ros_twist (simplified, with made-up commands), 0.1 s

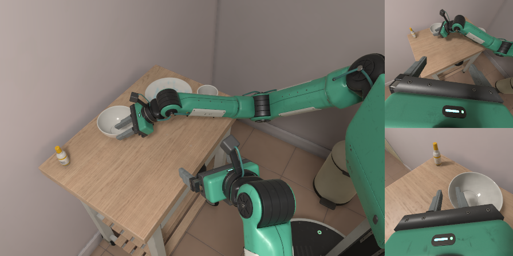R 800 -309 956, 83 12 -54, 23 -96 15, 34. L 521 -24 1178, 39 -71 -58, -91 -40 -13, 110. Camera 561 339 1743, -1 -64 -77, -100 1 0

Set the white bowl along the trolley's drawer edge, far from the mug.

right_twist: {linear: {x: 0.051, y: -0.001, z: -0.067}, angular: {x: 0.00, y: 0.00, z: 0.00}}
right_gripper: {position: 0.034}
left_twist: {linear: {x: 0.003, y: -0.001, z: -0.001}, angular: {x: 0.00, y: 0.00, z: 0.00}}
left_gripper: {position: 0.110}
